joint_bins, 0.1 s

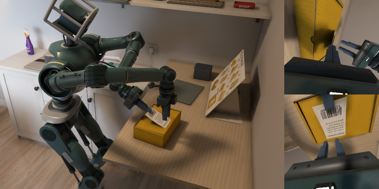R joints 120 31 -124 78 -64 78 55, 557 -215 1040, 6 -2 -100, 30 95 0, 24. L joints 109 -11 -112 101 -141 74 23, 467 -170 1028, 84 -27 -46, 44 -14 89, 0. Torso joints 390. Base. Camera 600 -1202 1726, -14 85 -51, 98 17 3

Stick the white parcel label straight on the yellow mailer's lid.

125 126 128 126 127 125 130 56 126 127 126 128 125 129 131 0 128 128 128 128
